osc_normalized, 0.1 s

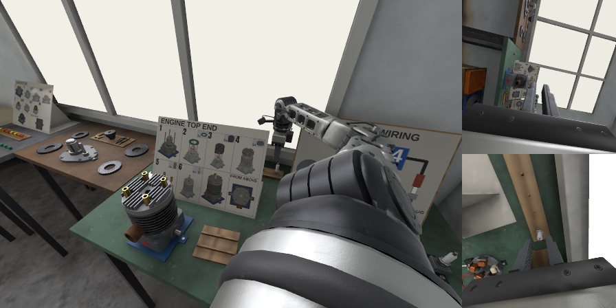R 216 -690 108, 0 0 -100, 14 -99 0, 27. L 480 269 220, 36 -93 0, 0 0 100, 13. Base. Head -60 34. Camera 84 -76 526, 41 -72 -57, -87 -50 0

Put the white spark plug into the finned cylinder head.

[-0.009, -0.002, -0.057, 0.000, 0.000, 0.000, 0.50, 0.000, 0.000, 0.000, 0.000, 0.000, 0.000, 0.77, 0.000, 0.000, 0.000, 0.000, 0.000]
